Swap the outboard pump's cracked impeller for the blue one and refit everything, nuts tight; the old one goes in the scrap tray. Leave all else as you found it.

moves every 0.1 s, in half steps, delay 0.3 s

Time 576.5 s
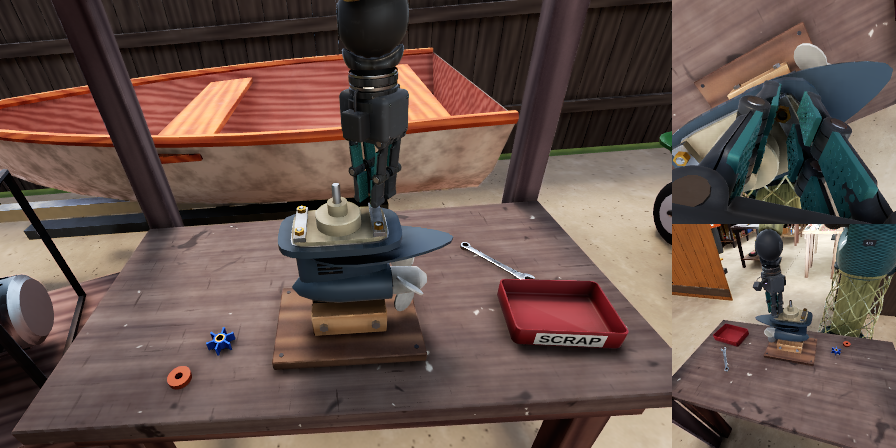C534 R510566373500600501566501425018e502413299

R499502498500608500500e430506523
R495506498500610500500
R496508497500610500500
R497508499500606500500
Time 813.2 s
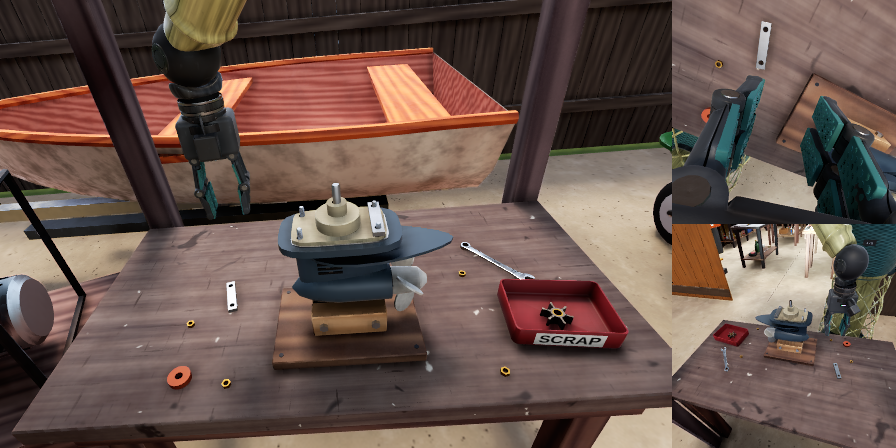C534 R447575383500600499598500518044e516443315

R474606507503494501500e465570540
R481606506503494501500e468572536
R489604504502494499500e474572531
R495598503
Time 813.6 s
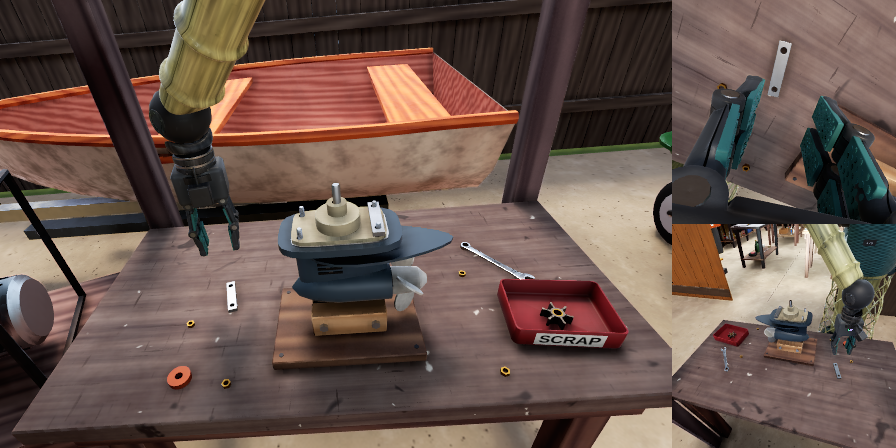C534 R438597386500600500597500523044e506457326

R500578500501498502500
R500552500501498502500
R502524499
hold
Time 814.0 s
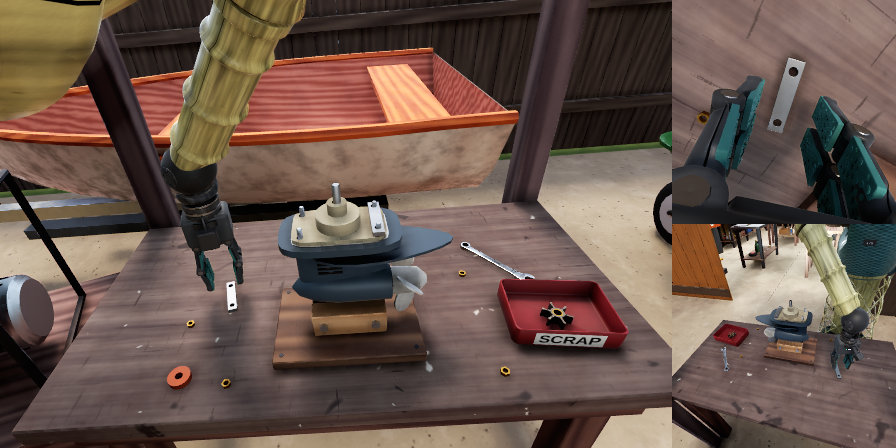C534 R435619387500600500596500527044e499473333

hold
hold
hold
hold
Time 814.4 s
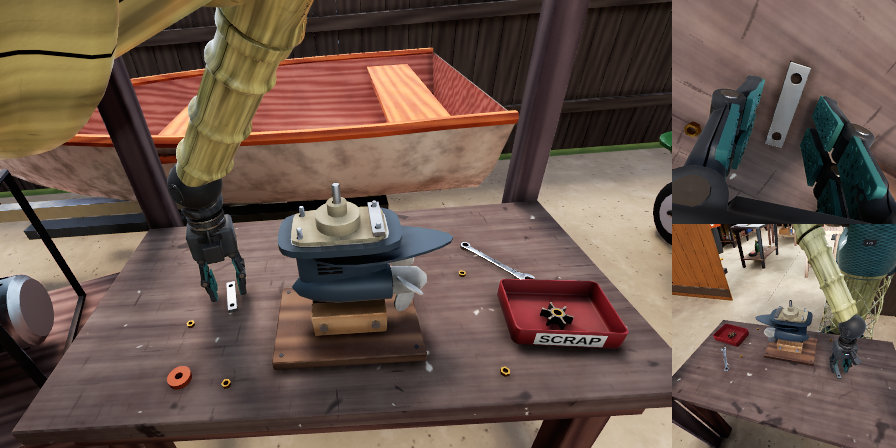C534 R435624387499600500596501527044e498478334

R501502502499500498486
R503508501499502498500
R502524499
R500534500
R498526501e497520504
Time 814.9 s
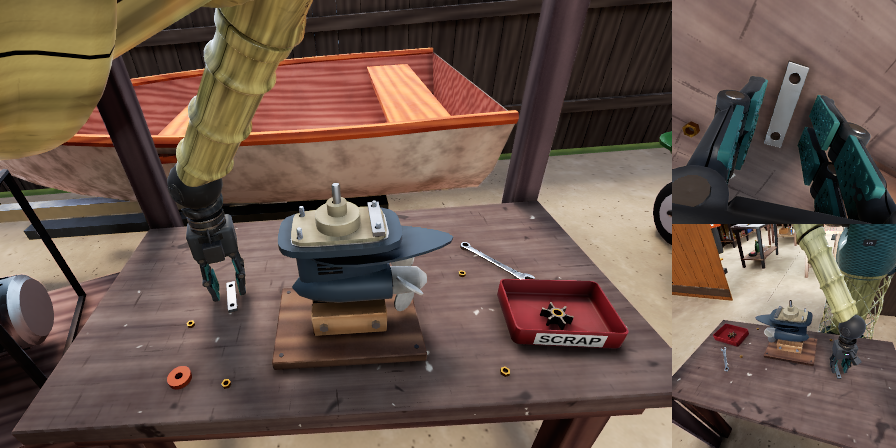C534 R436624387500600500596500527031e497478335

Re503510501
hold
hold
R499504498
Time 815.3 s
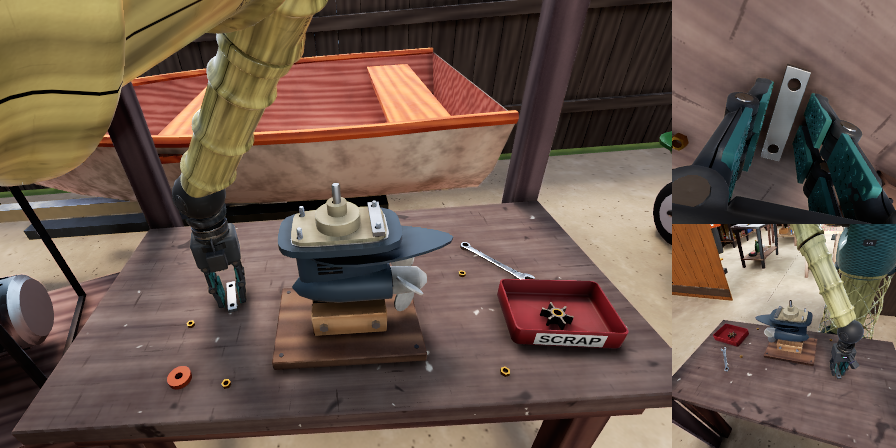C534 R436629387500600500596500526030e496481336

hold
R499504498500500500500
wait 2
R499504498500500500490
R499504498500500500490
R499504498500500500490
R499504498500500500481
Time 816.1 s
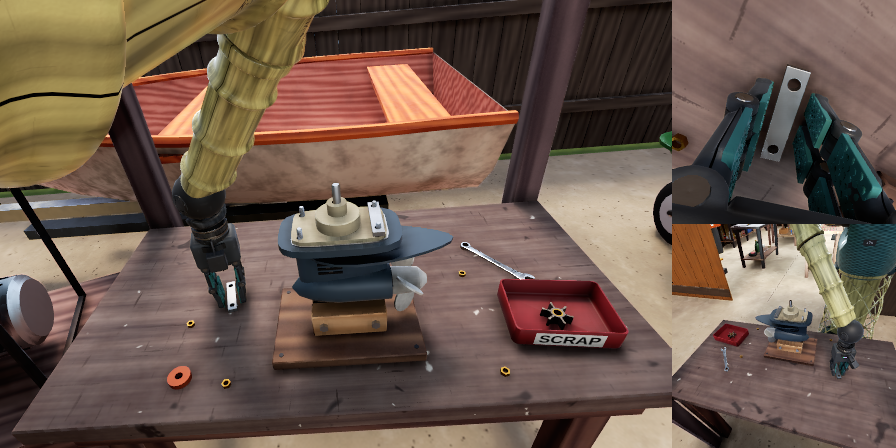C534 R436629387500600500596500526030e497482335

hold
hold
R500504500
hold
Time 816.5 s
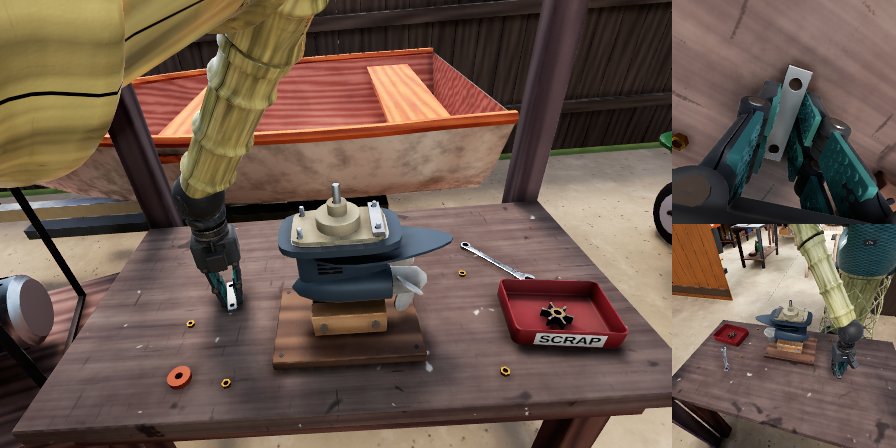C534 R436629387500600500597500526017e496481335

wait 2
R500502500
R500498500
R498490501
R498474501
R500444500500502500500
R502418499500504500500e520442482
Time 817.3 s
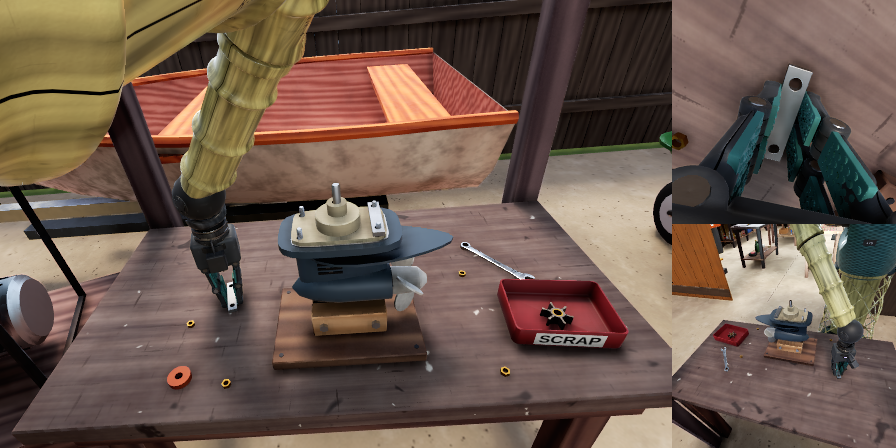C534 R436629387500600500596500526017e497481335

R505400497500506500500e528432476
R510392494500506500500e529426470
R514388492498508501500e529422466
R519390489497510499500e533426461
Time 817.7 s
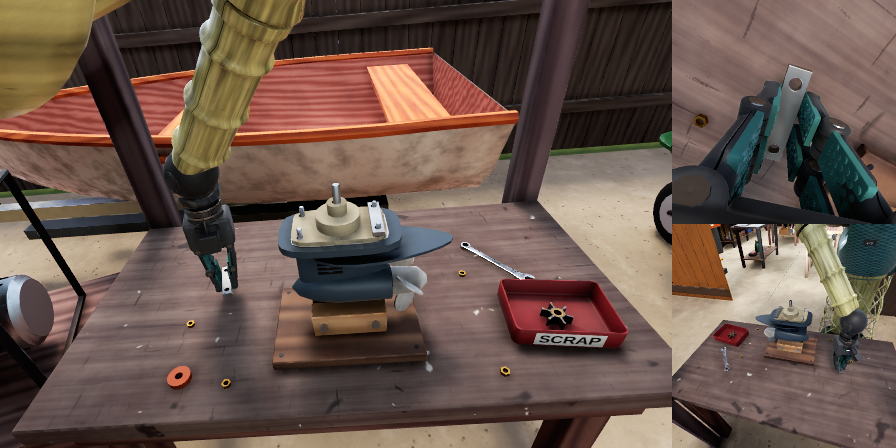C534 R436615387500600501597500524017e498473333

R527392487499510498500e540430457
R536396482500508500500
R546402476498508501500
R555410472497510499500e552440441
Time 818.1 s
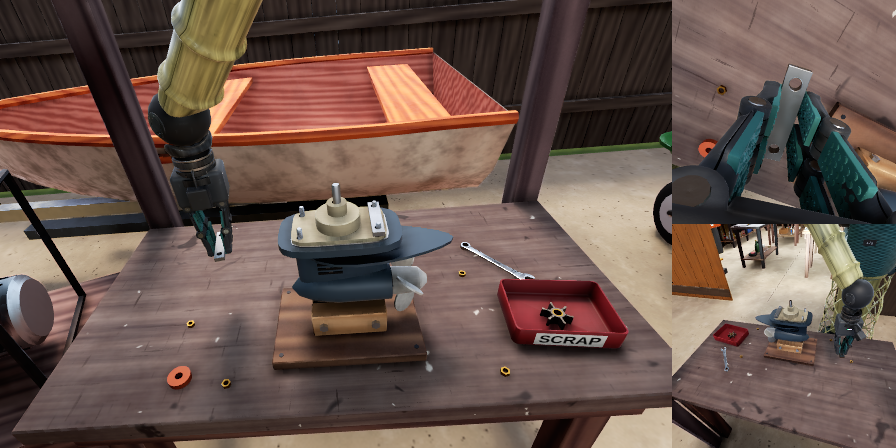C534 R440592385500600501598500518017e505456326

R567420468497510499500e561448436
R577430462500510500500e567454431
R586448457500508500500e569462430
R590462452497508499500e569474430
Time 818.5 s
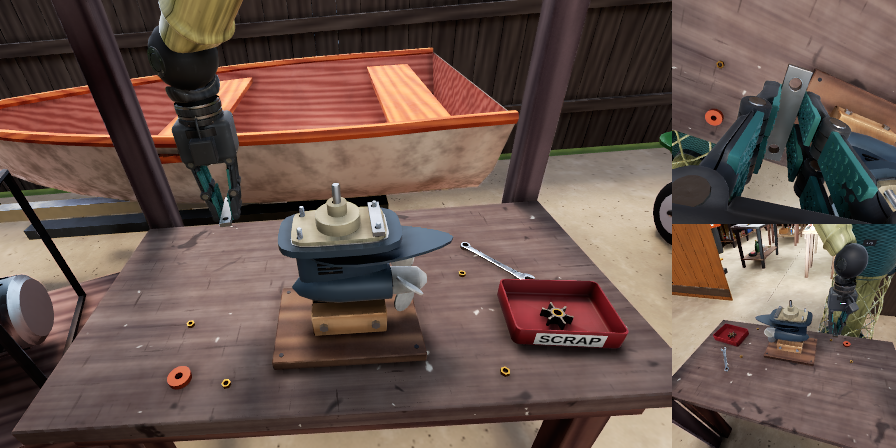C534 R450571380500600501599500511017e516441314

R593480453497508499500e568484433
R586494457499506498500e561492441
R562512468499504498500
R536526482
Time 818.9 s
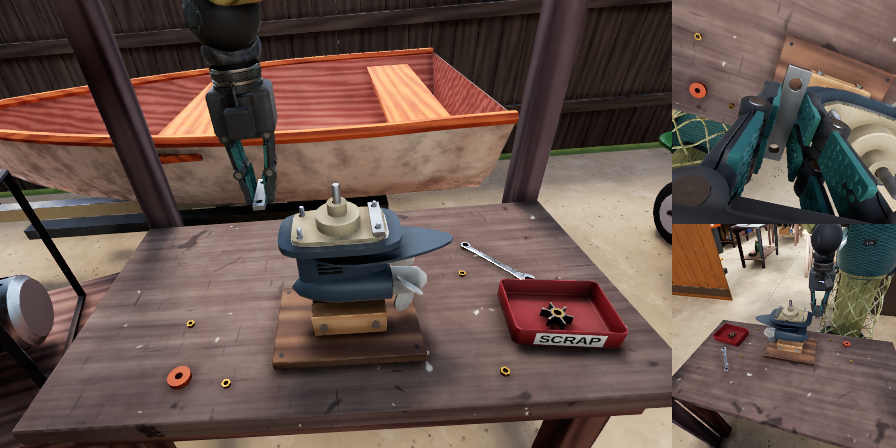C534 R469560370500600501600500505017e531433299

R512526493499502498500
R502514499
R500506500500500500500
hold
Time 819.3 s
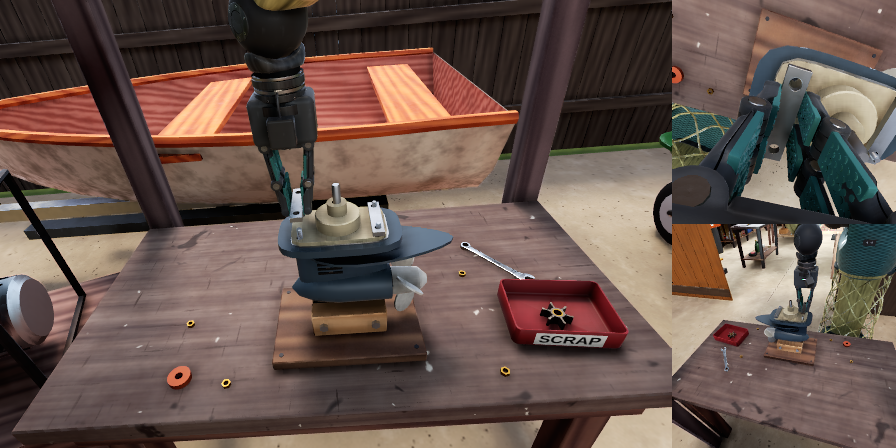C534 R481564365500600500600500502017e541432291

hold
hold
R497500499
R496506497
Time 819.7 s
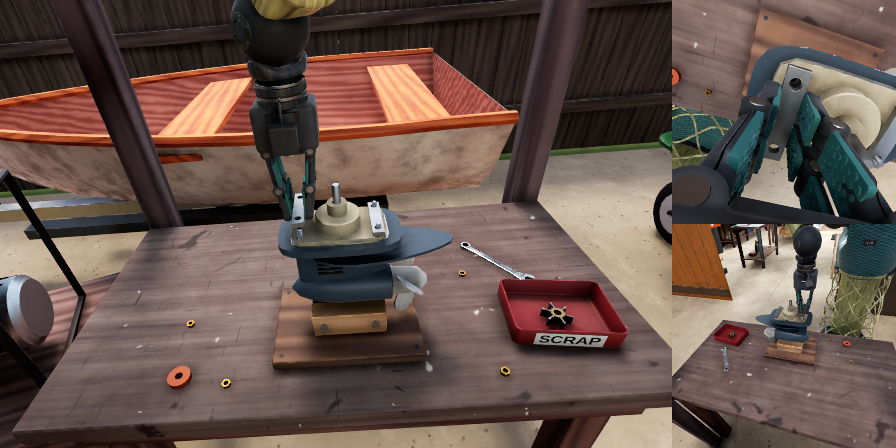C534 R481565365500600500600500502017e541433292

R499516498
R500524500
R498526501
R498524501e501516511
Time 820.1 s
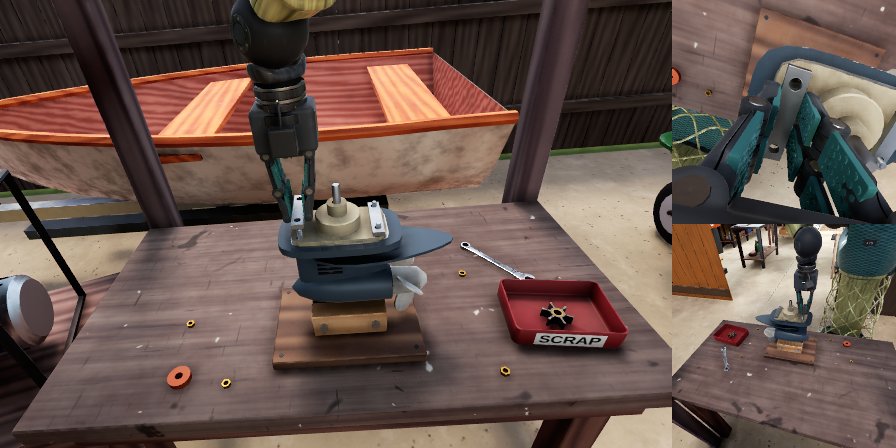C534 R481566364500600500600500502017e540433292

R499514498e503510505
hold
hold
hold
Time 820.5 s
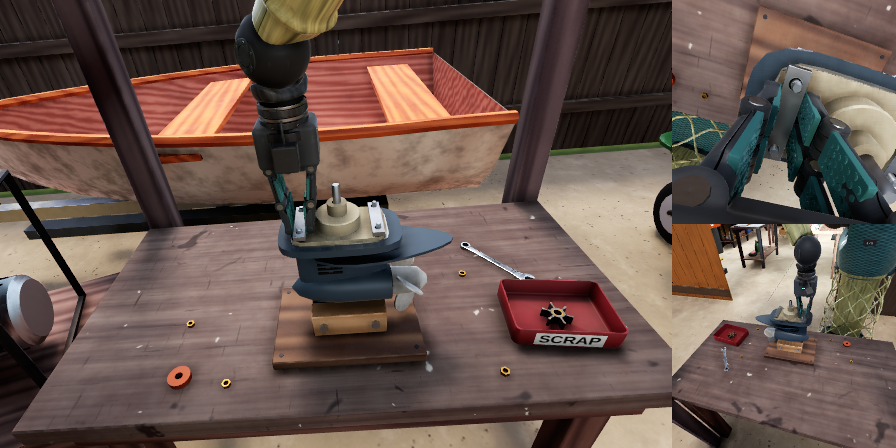C534 R481572365500600500600500502017e540436295

hold
R497500499500500500510
R497500499500500500504
hold
R500500500
hold
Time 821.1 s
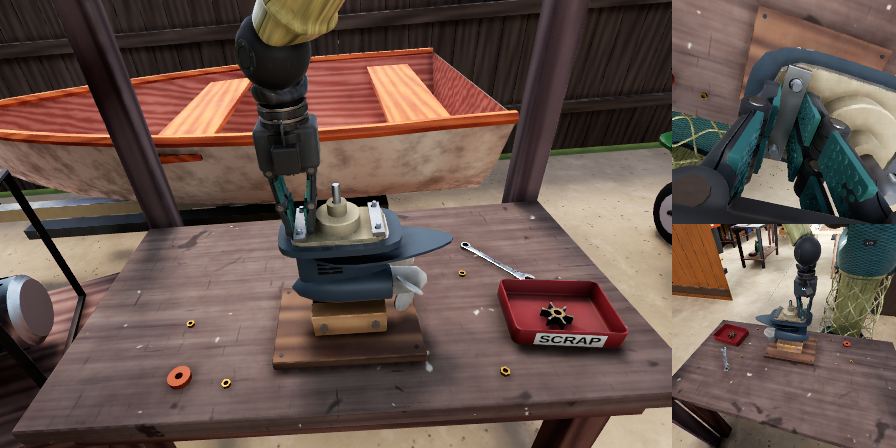C534 R481572364500600500600500502018e540436295

hold
R500482500
R500462500
R500446500e510480474
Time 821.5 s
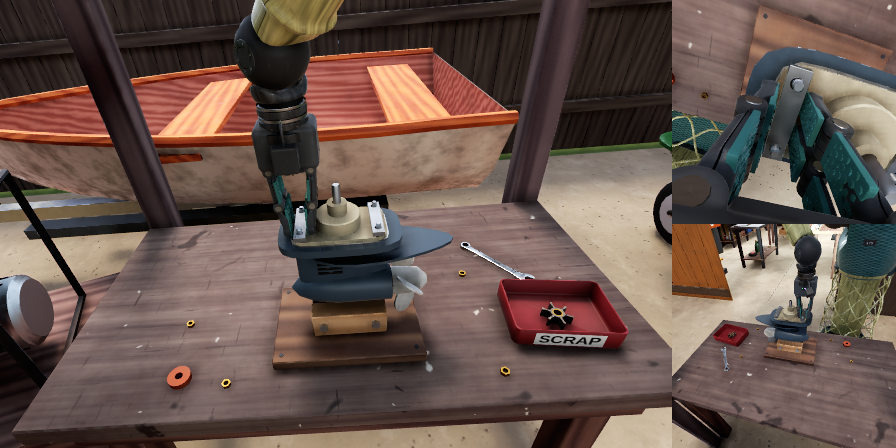C534 R481571364500600500600500502021e540436295

R496440500500500500523
R479448503500496500500
R456462504500488500500
R426482507498480501500e467496527
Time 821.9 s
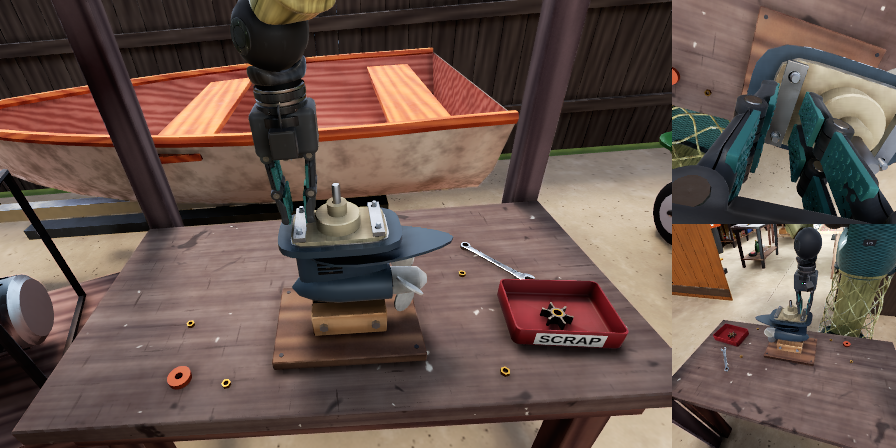C534 R481564364500600500600500502021e541433291

R403500511498476501500e451506548
R392516512500472500500e442512560
R391524510500468500500e438516562
R397538509500466500500e437526565
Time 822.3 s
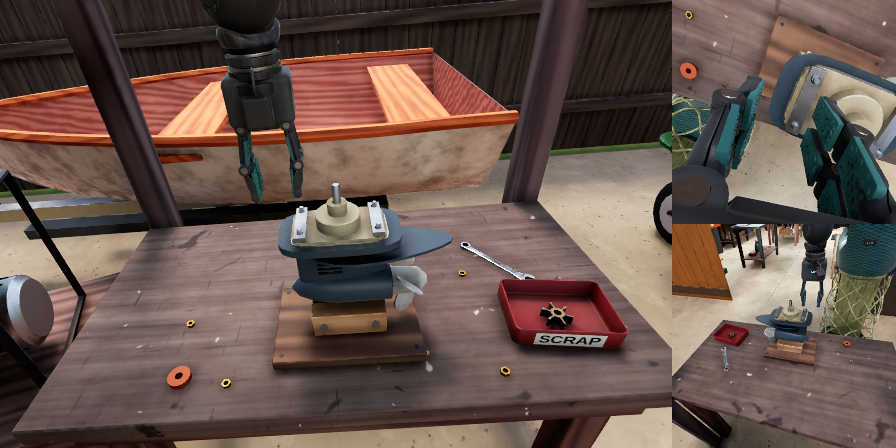C534 R472556365500600500599500511044e537429292

R402550509501464502500e437536565
R414562509501462502500e444544563
R422574507501462502500e445552562
R432586506501462502500e449560560
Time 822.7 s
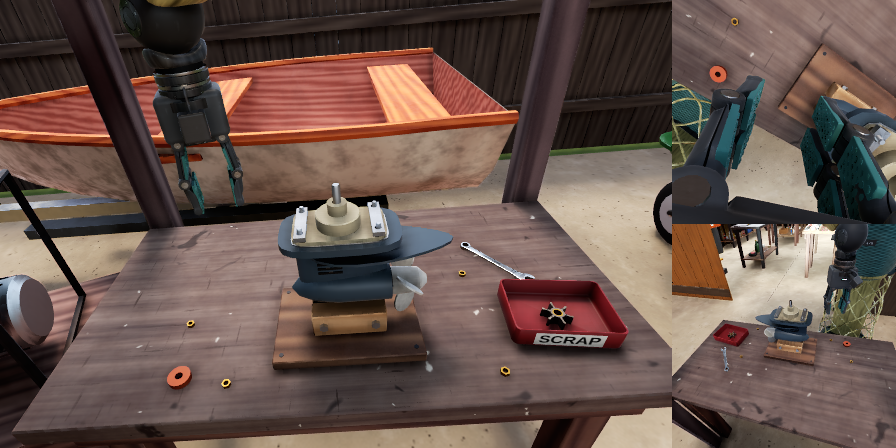C534 R449561367501600500594499533044e522433305

R441594505501462502500e453568556
R455600505501462502500e457572551
R465602503501464502500e463574545
R473608501503466501500e466578542
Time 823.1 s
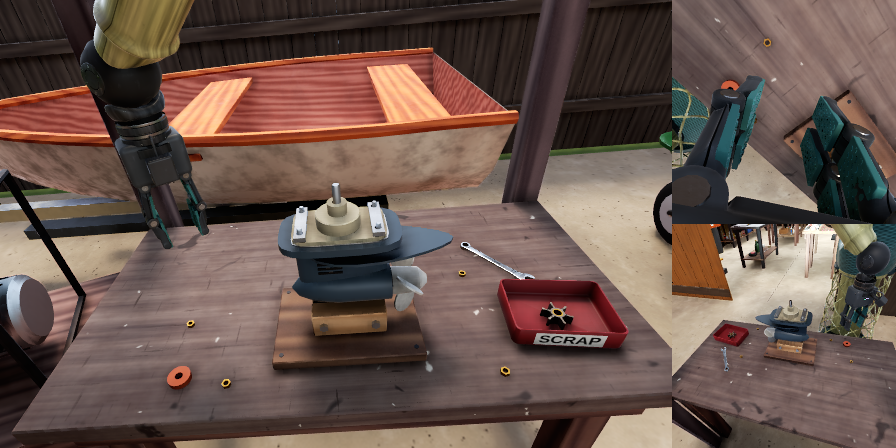C534 R431577368500600500581500559044e510444319

R480608502503468501500e470580537
R489606501502472499500e475578532
R494600501500476500500e478572526
R497580499501482502500e483558519
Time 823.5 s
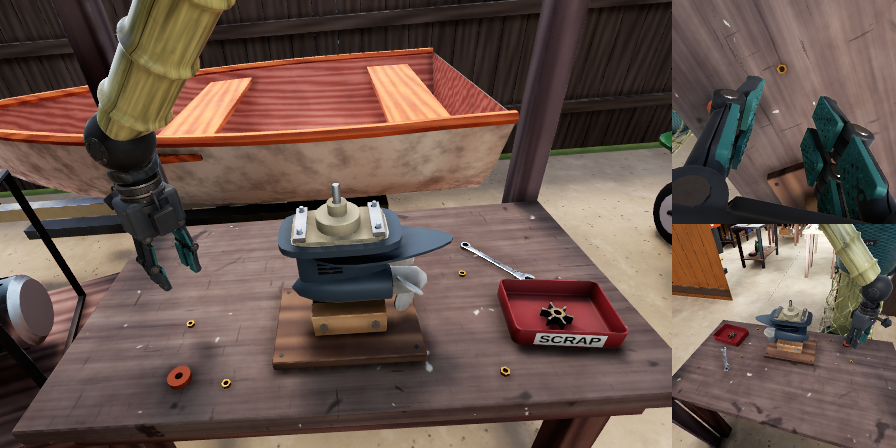C534 R422599369500600500562500578044e501460329

R500554500503490501500e490538510
R500524500502496499500
hold
hold
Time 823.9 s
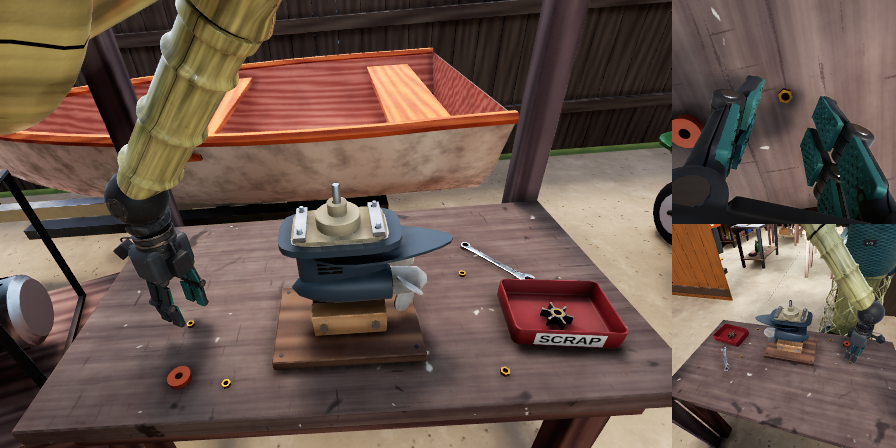C534 R420620369500600499547501588044e495476335

R502500499
hold
hold
R501500502
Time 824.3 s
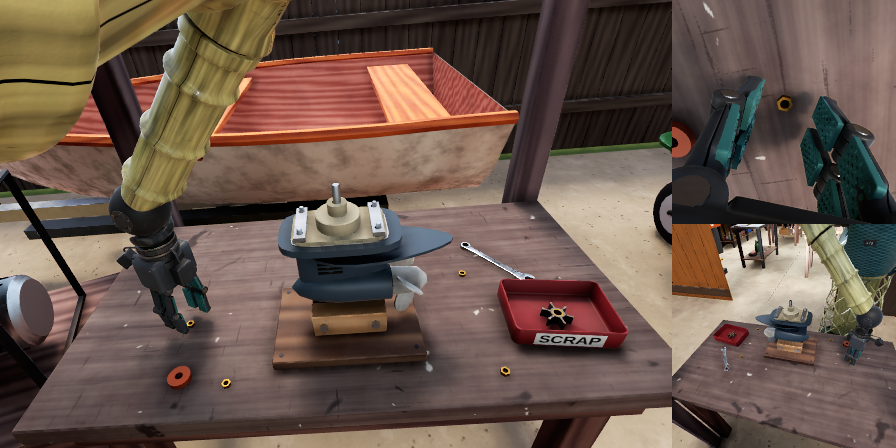C534 R420623369500600500545500589044e494478335

hold
hold
hold
R497504499500500500477
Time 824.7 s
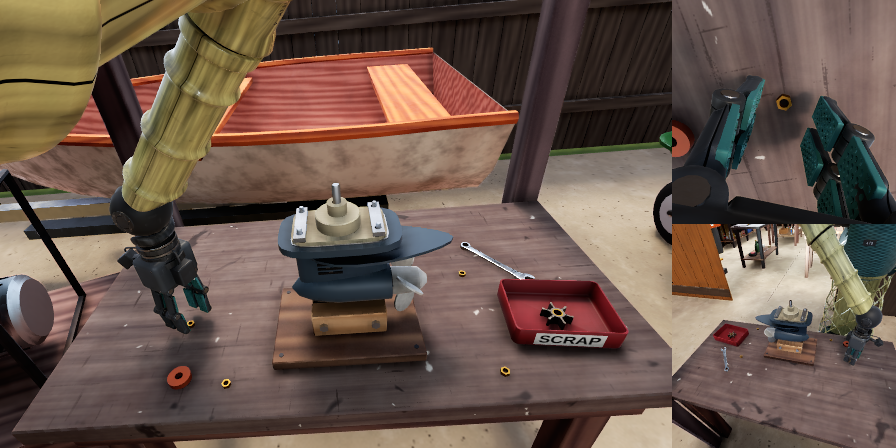C534 R421624369500600500545500589044e495478335

R493508499
R494520501
R498528501
R500524500
R500514500
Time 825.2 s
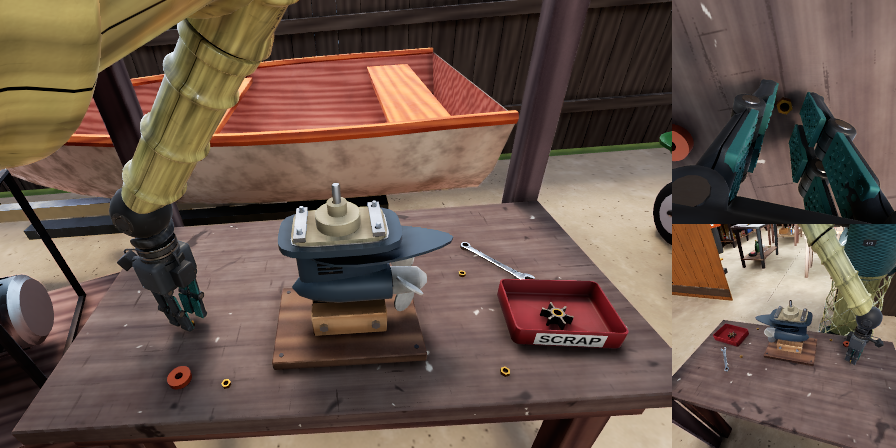C534 R420625369500600500545500589021e494479336

hold
hold
R499504498500500500490
R499504498500500500490
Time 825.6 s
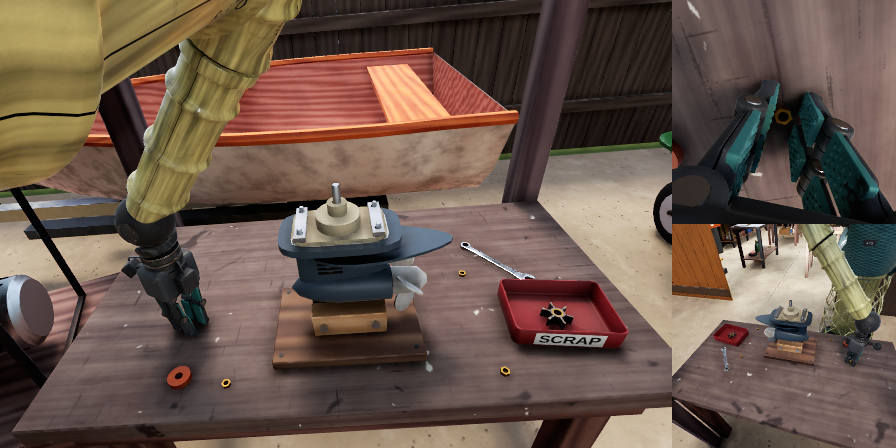C534 R420629369500600500545500589021e492482336

R500504500500500500483
hold
R500502500
hold
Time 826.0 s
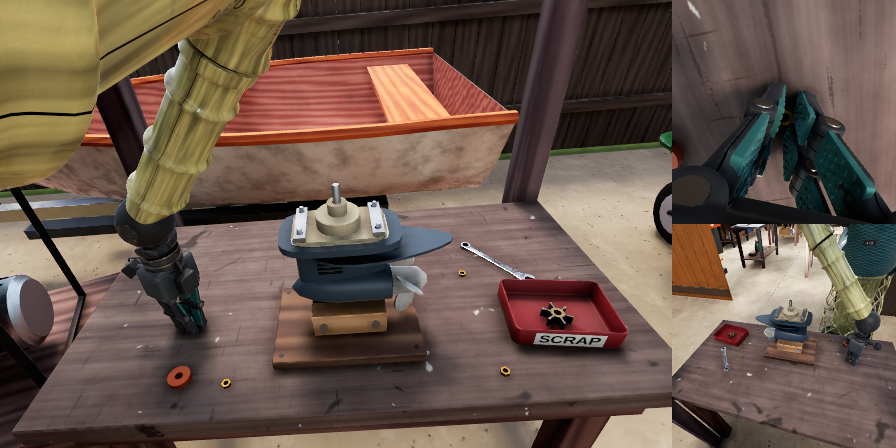C534 R420629369500600500545500589009e492482337

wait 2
R499492498
R499478498500498500500e513488495
R500448500500492500500
R504424500500488500500
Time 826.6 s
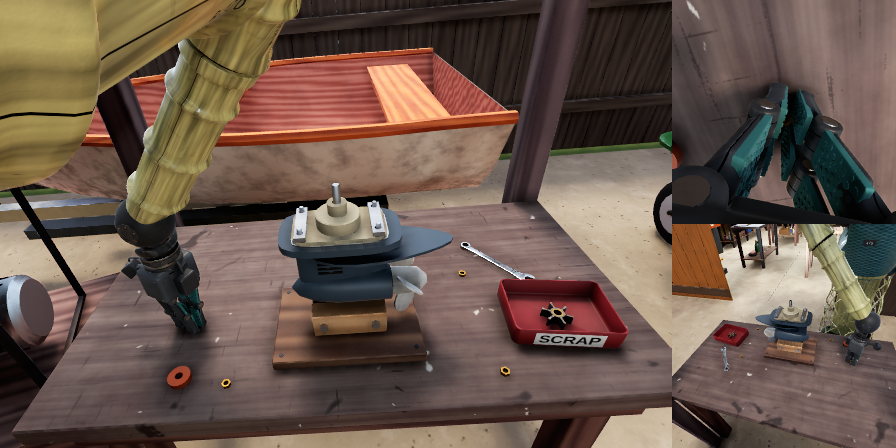C534 R420629369500600500545500589007e492482337

R507404501500482500500e533438477
R512394500498478501500e544438471
R521394500497476499500e548436467
R528394501499474498500e550440463
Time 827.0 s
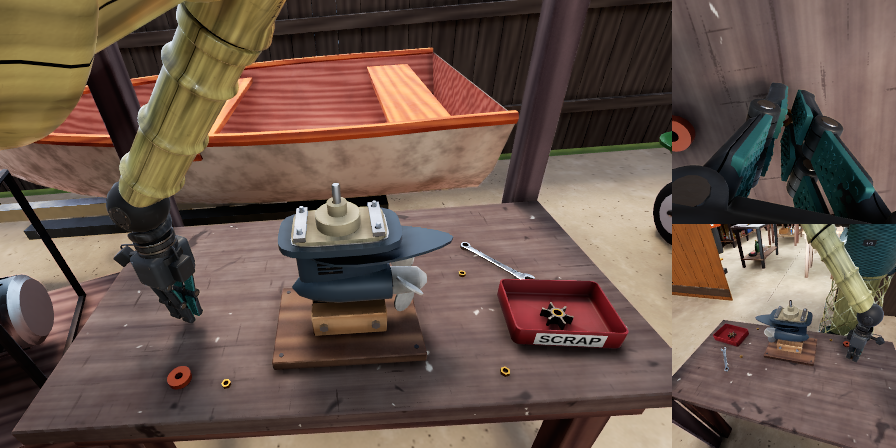C534 R420619369500600501541499591007e495475334

R535398501500470500500e557446459
R542400502498470501500e564452455
R553404500497470499500e565456452
R562412500499468498500e568462449
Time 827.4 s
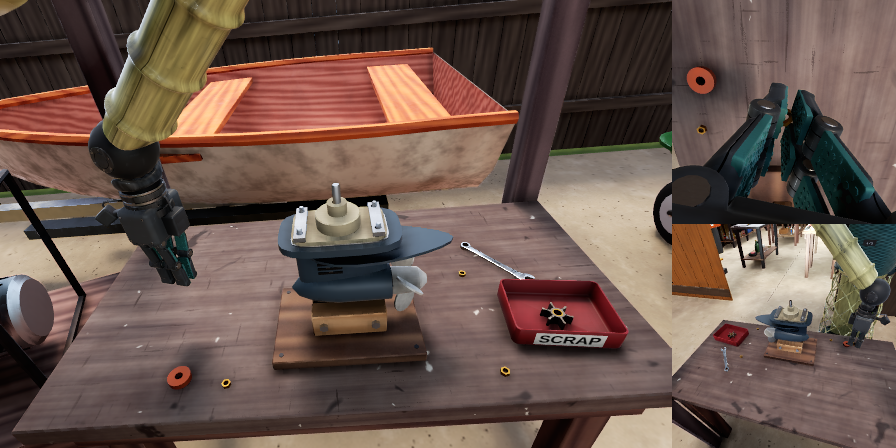C534 R424596369500600501524499597007e505461328

R570418502500466500500e573472446
R577426503500466500500e574478443
R585436501499466498500e575486442
R592444501499468498500
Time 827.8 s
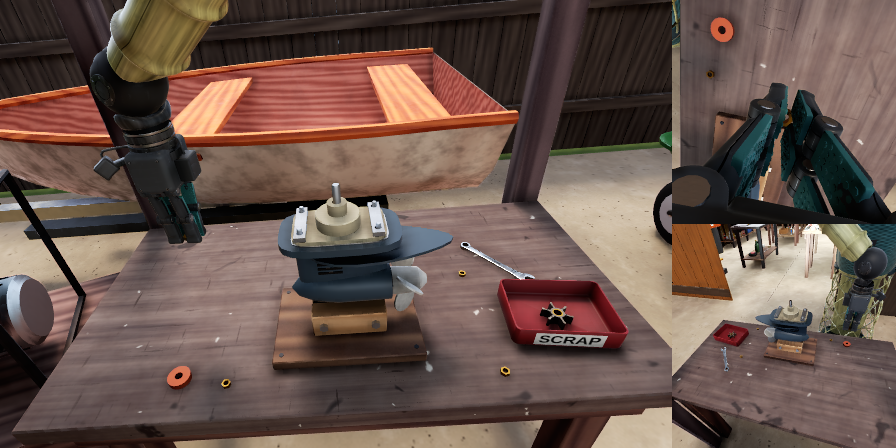C534 R435575370500600501500499600007e520451317

R597452501497468499500
R599460502500466500500e572506440
R602468503500468500500e569512439
R604476502499468498500e564516442
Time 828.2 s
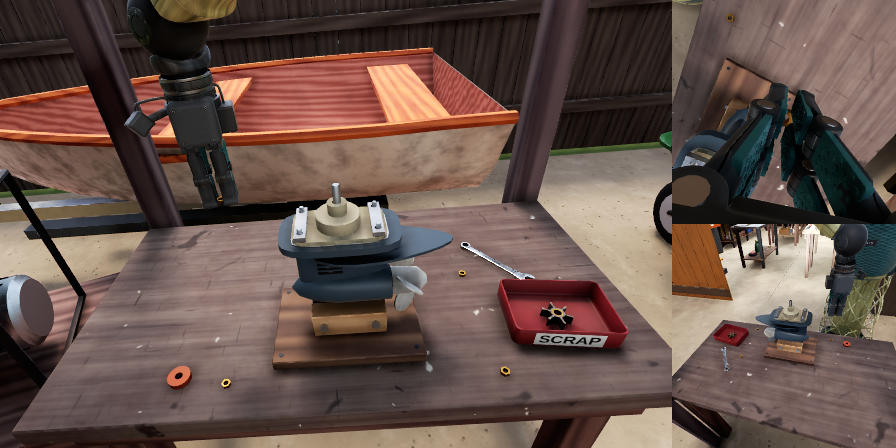C534 R454561370500600501475499597007e537447305

R607480502499470498500e560518444
R605486503500472500500e556518444
R606492501500472500500e550522447
R604498502501474497500e545524450
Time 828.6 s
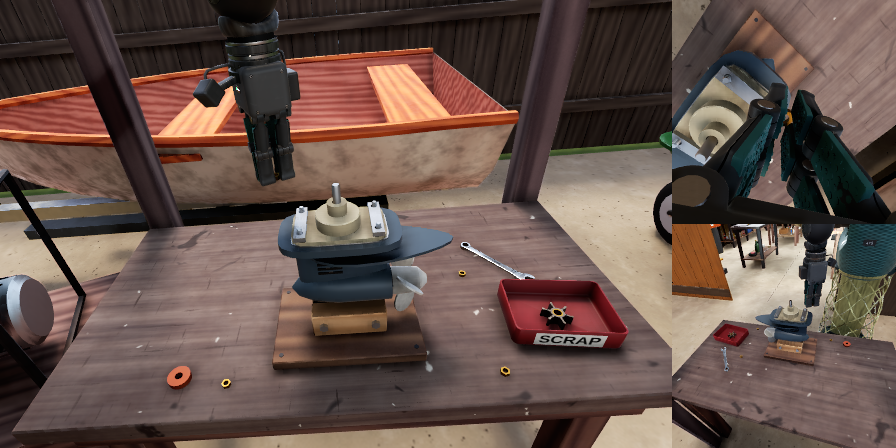C534 R476553371499600500452500588007e553449291

R589518503501478497500e537528463
R568540503499480498500
R540558503499484498500
R516564500502488499500
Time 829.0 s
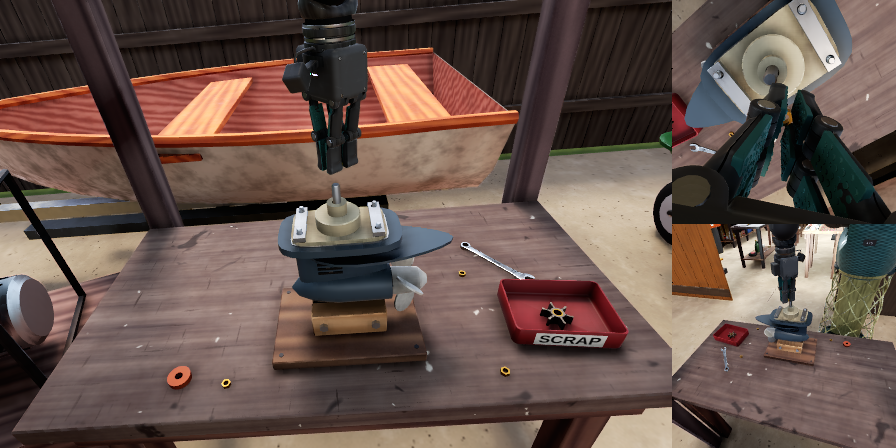C534 R500552372499600500435499576007e565454279

R502544499502492499500
R499520498
hold
hold
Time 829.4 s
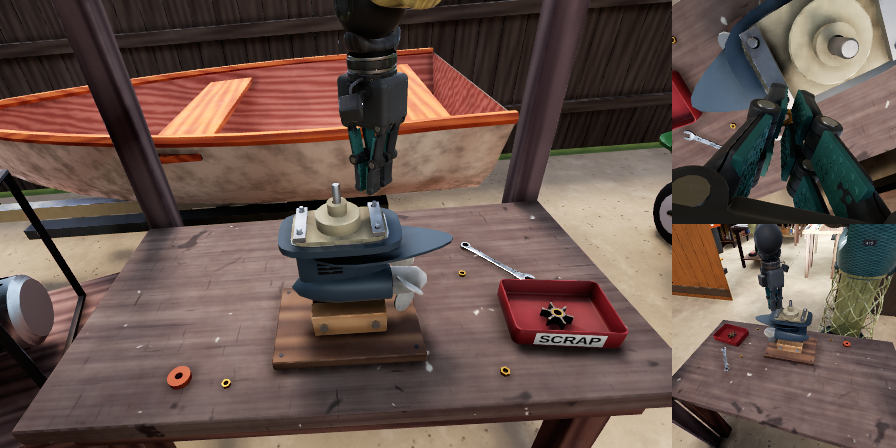C534 R510563373500600500426500567007e568460278

hold
hold
hold
R497498499
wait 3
R497502499
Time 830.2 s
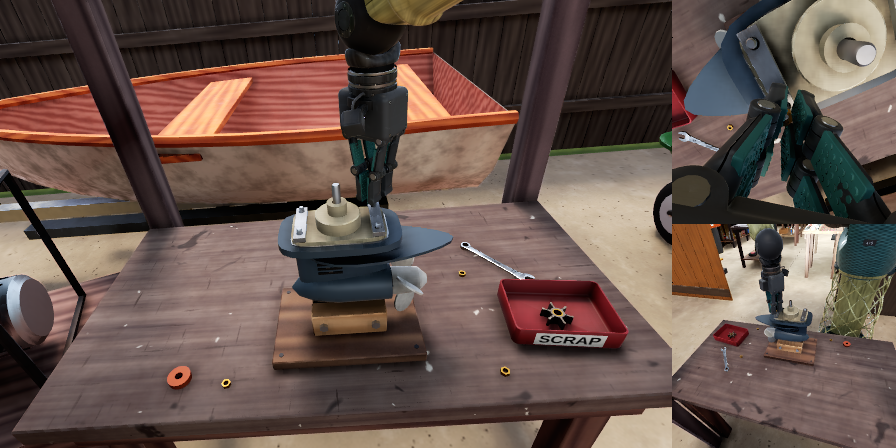C534 R510565372500600500425500566007e568461279

R497506499
R497510499e504514503
R497512499e504514503
R500514500e503508501
R500514500e499504503
hold
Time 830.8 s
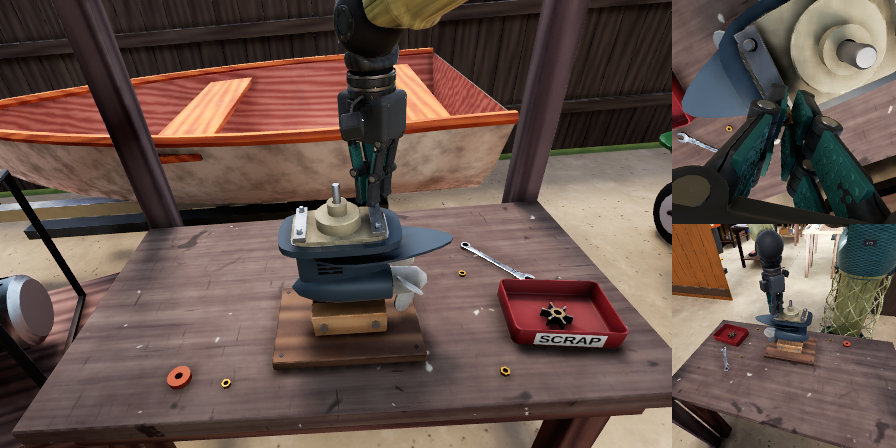C534 R509567372500600500425500566007e568462279

hold
hold
R498506501500524500500
R498504501500552500500
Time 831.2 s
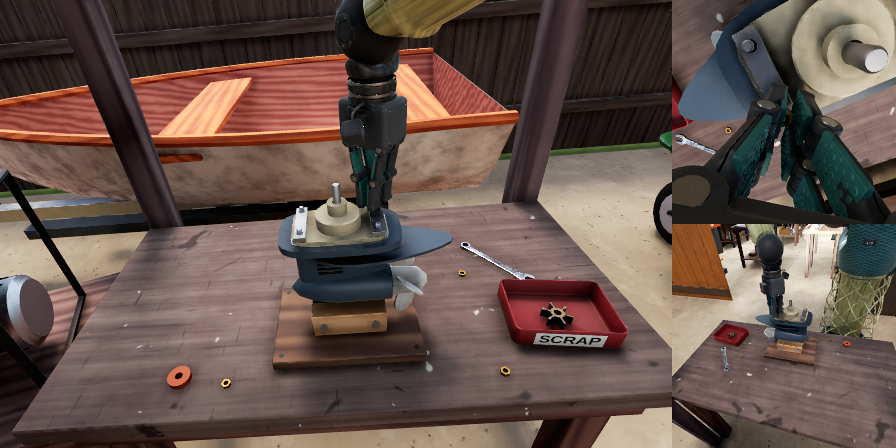C534 R510568372500600500425500566007e569463279

R498504501500578500500e495488503
R498504501500596500500
R498504501500604500500e490482506
R498504501500606500500
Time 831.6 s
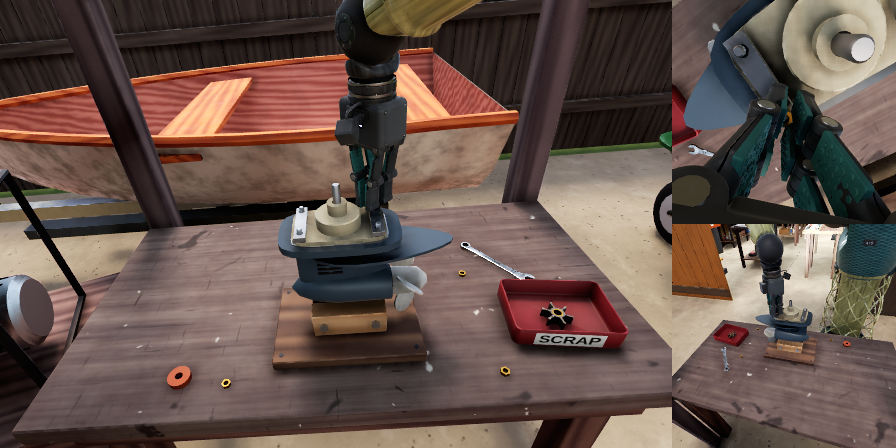C534 R510568372500600500438500579007e568462280

R498504501500606500500e489480504
R498504501500608500500
R498504501500608500500e485478506
R498504501500608500500
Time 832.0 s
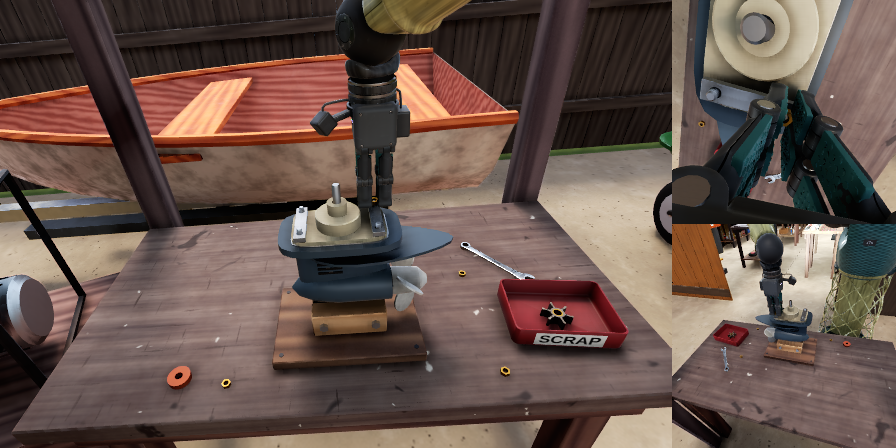C534 R510568372500600500508500600007e566458280

R498504501500606500500e483476507
R498504501500606500500
R498504501500606500500e478472510
R498504501500608500500
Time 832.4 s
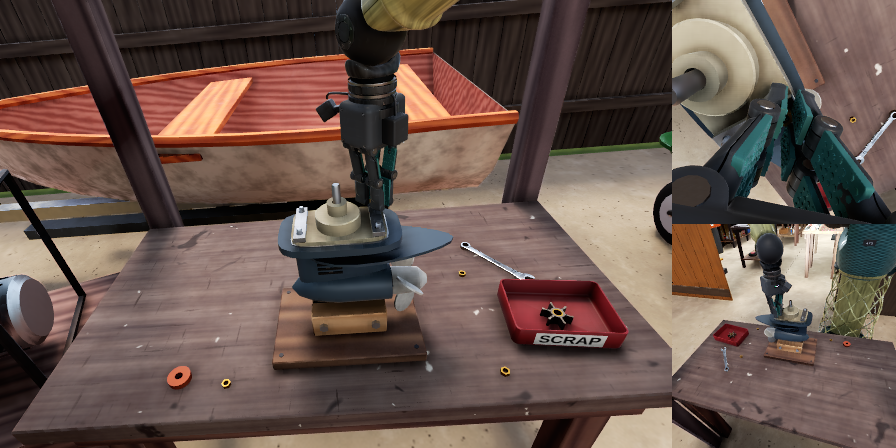C534 R510568372500600500577500564007e562453282

R498504501500608500500e475470512
R498504501500608500500
R498504501500606500500e467466514
R498504501500606500500
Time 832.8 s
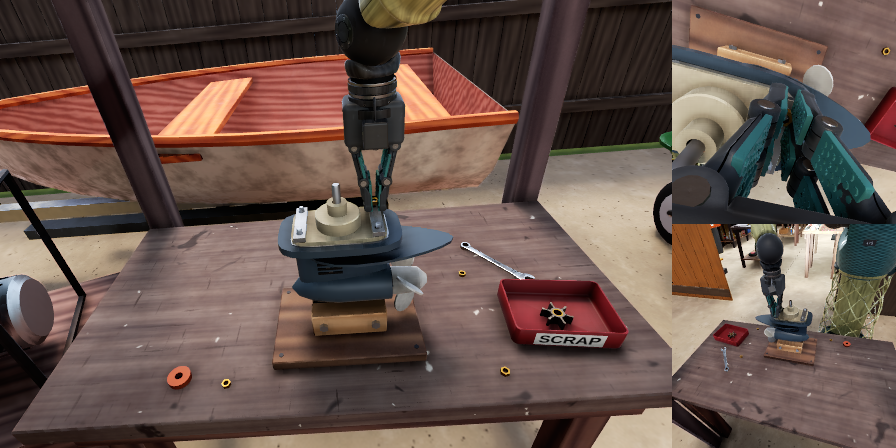C534 R510568372500600500599500490007e557446283

R498504501500608500500e460464515
R498504501500606500500
R498504501500608500500e453462519
R498504501500608500500
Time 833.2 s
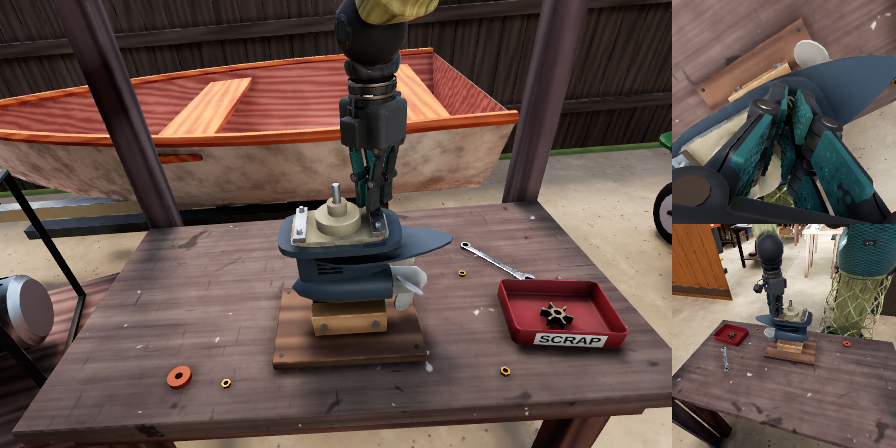C534 R510569372500600500562500421007e550438286

R498504501500608500500e443460520
R498504501500606500500
R498504501500606500500e433464524
R498504501500600500500
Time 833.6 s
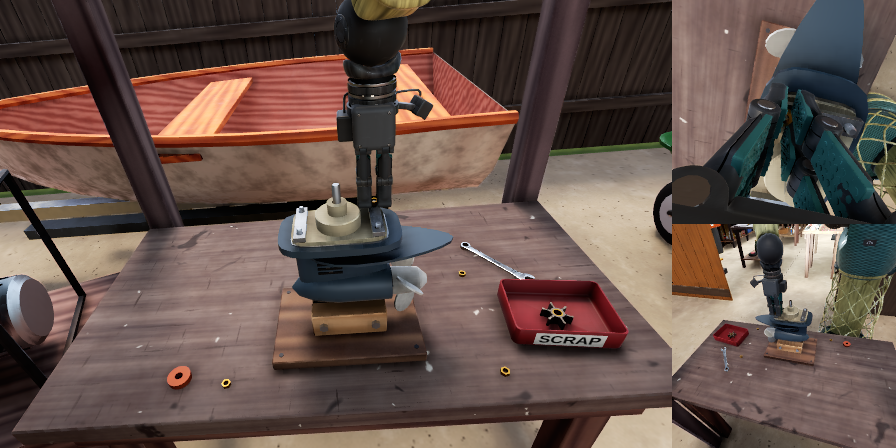C534 R510569372500600500487500401007e540430289

R498504501500564500500e459482516
hold
R498504501500504500500
hold
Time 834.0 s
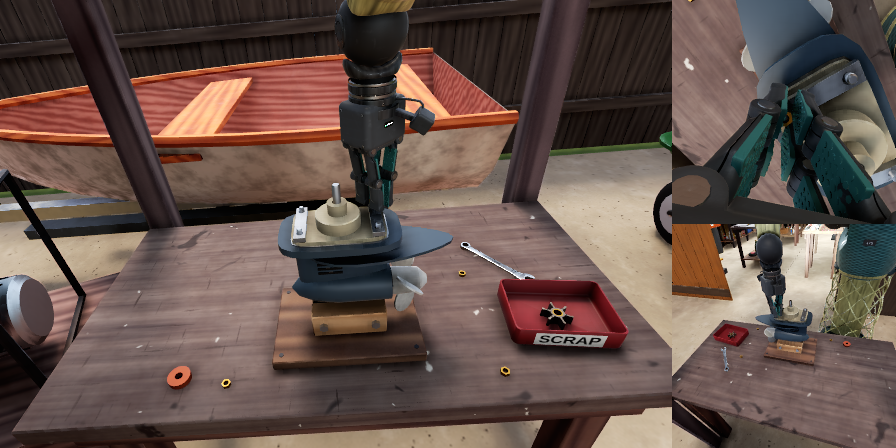C534 R510569372500600500421500438007e527422293

R498504501500500500511
hold
hold
R500498500
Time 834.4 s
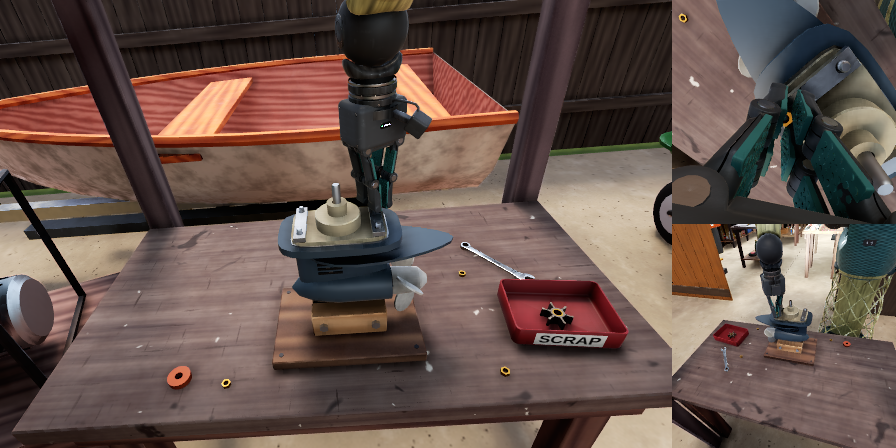C534 R510569372500600500415500447007e525421294

R499496498500494500500
R500492500500454500500
R501488502500412500500e558524477
R503488501500394500500e573534471
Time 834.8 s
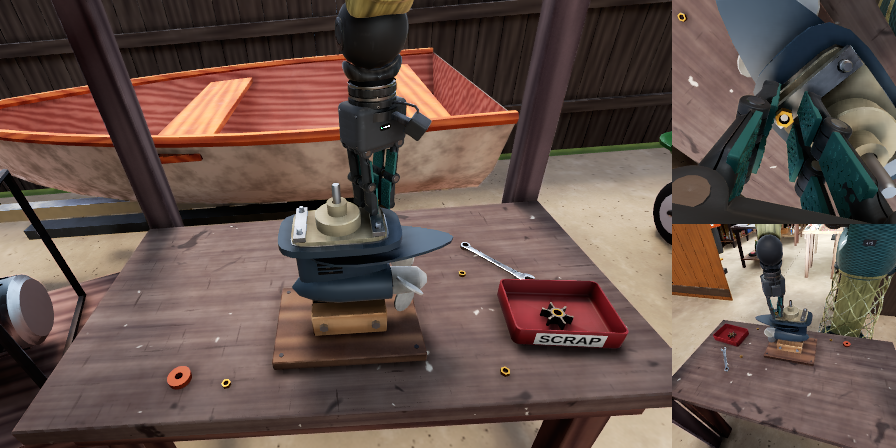C534 R509569372500600500416500446018e525422294

R504490500500390500500e570540473
R500496500500388500500e564544476
R498498501500390500500
R498500501500390500500e552542483
